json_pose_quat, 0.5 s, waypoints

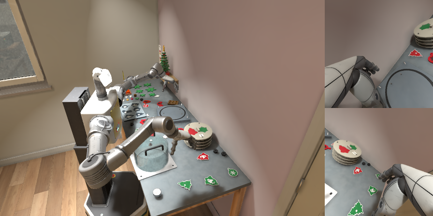R 545 -318 1083, 0 0 -100, 90 43 0, 104, tips 9 -10 133, 25 112 135, 6 113 135, -11 113 131. L 483 470 1032, 0 0 -100, -100 0 0, 104, tips 9 10 133, 25 -112 135, 6 -113 135, -11 -113 131. Base. Camera 488 -1143 1845, -4 85 -52, 100 3 -3
{"right": {"position": [0.545, -0.318, 1.083], "rotation": [0.001, 0.536, 0.844, 0.000], "gripper": 0.104, "thumb": [0.009, -0.010, 0.133], "index": [0.025, 0.112, 0.135], "middle": [0.006, 0.113, 0.135], "ring": [-0.011, 0.113, 0.131]}, "left": {"position": [0.483, 0.470, 1.032], "rotation": [0.001, 0.707, -0.707, 0.000], "gripper": 0.104, "thumb": [0.009, 0.010, 0.133], "index": [0.025, -0.112, 0.135], "middle": [0.006, -0.113, 0.135], "ring": [-0.011, -0.113, 0.131]}, "base": [0.000, 0.000, 0.000]}

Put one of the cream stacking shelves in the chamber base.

{"right": {"position": [0.544, -0.318, 1.084], "middle": [0.007, 0.113, 0.135]}, "left": {"gripper": 0.083, "index": [0.018, -0.112, 0.135], "middle": [0.005, -0.060, 0.109], "ring": [-0.012, -0.059, 0.112]}}
